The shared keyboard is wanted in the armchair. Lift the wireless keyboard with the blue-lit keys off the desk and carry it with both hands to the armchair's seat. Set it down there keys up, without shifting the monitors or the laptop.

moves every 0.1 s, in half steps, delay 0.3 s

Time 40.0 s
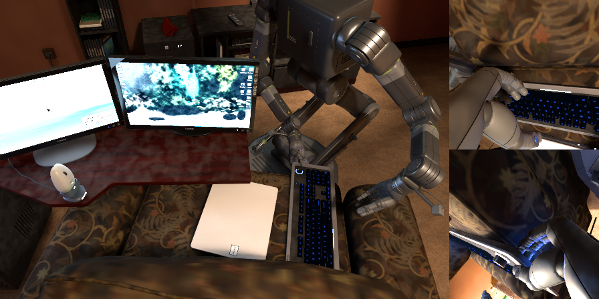C547 R583752462519470406498595470012t515532624i523560625m506559626r490543556l478542551e536698563 L611713384419556481457422456060t515491624i521416626m504416625r487415621l473413609e667670454

R500498516t500492500i500508500m500509500r500499502l501498502 L494464485
R501500532t500488500i500513500m500513500r500498506l500499503 L495474489
R500496554t500485500i500516500m500516500r500499505l501498506 L497486494
R496488572i500510500r500499503l500499504
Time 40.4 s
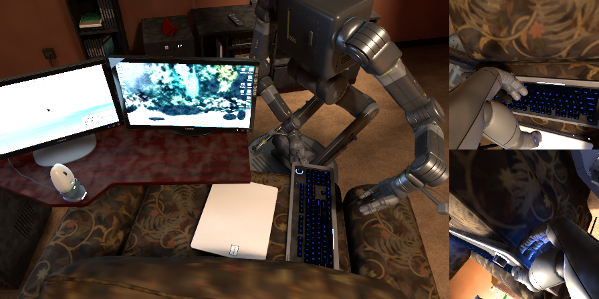C547 R583752463519470407498595469018t515530624i523562625m506562626r490543556l478542551e536698564 L610705381419556481457422456060t515491624i521416626m504416625r487415621l473413609e667668449

R492470574t500495500r500500502
R489452563r500500502l500500502 L498498502
R489450543r500500502e472486555
R491460527r500500502e478488536
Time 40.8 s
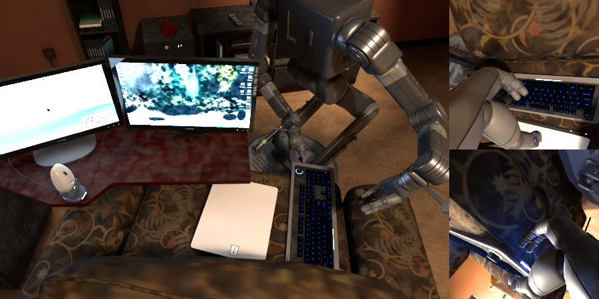C547 R583751473519470406498595469049t515515624i523579625m506579626r490541562l478540556e533697574 L609703379419556481456422456060t515491624i521416626m504416625r487415621l473413609e667668448

R493476511r500500502l500500501
hold
Rr500499501
Rr500499501l501500501
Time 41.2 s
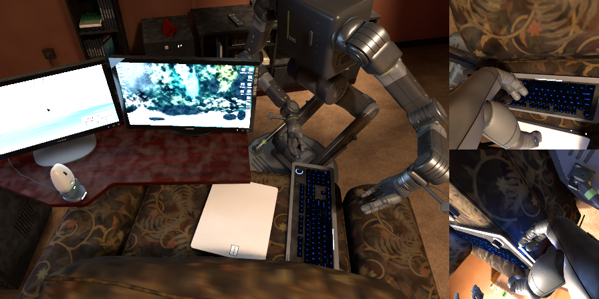C547 R582743481519470406498595469050t515514624i523579625m507580626r490541564l478540558e530695581 L609703380419556481457422456060t515491624i521416626m504416625r487415621l473413609e667668448

hold
Rl501499501
hold
R498502500
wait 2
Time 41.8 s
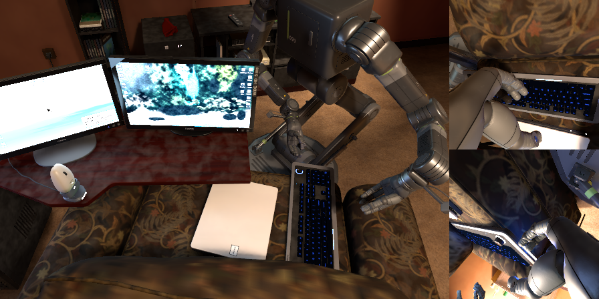C547 R581742481519470407498595469050t515514624i523579625m507580626r490540566l479539560e529694582 L609703380419556481457422456060t515491624i521416626m504416625r487415621l473413609e667668448

R498498500
hold
hold
hold
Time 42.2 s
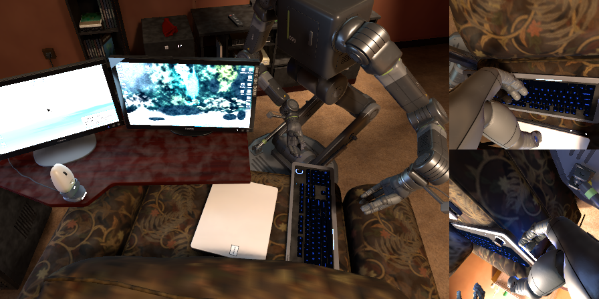C547 R581742481519470407498595469050t515514624i523579625m507580626r490540566l479539560e529695582 L609703380419556481457422456060t515491624i521416626m504416625r487415621l473413609e667668448

hold
hold
hold
hold
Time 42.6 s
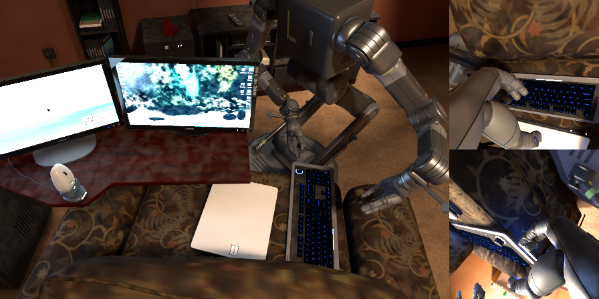C547 R581742481519470407498595469050t515514624i523579625m507580626r490540566l479539560e529695582 L609703380419556481457422456060t515491624i521416626m504416625r487415621l473413609e667668448

hold
